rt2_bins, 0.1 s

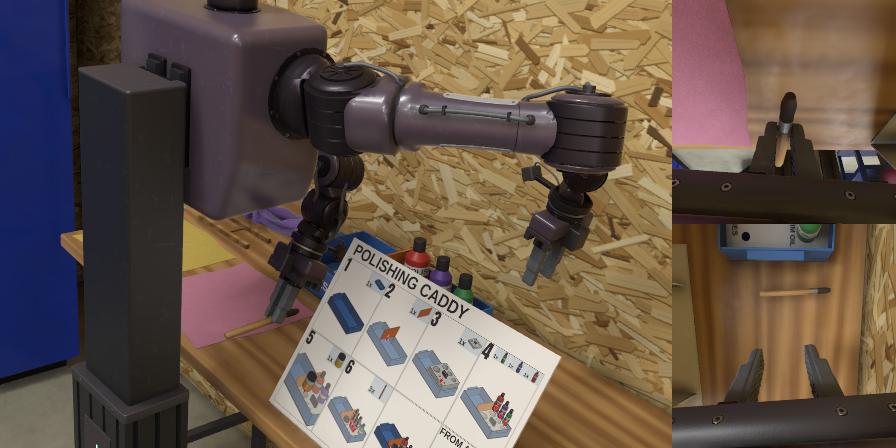R 472 -312 221, 0 21 -98, 100 0 0, 40. L 209 42 62, -46 2 -89, -12 -99 5, 13. Base. Camera -707 -1033 846, 64 66 -39, 74 -67 8

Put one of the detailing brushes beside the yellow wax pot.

0 128 128 128 128 128 128 163 133 127 134 122 117 123 254 128 128 128
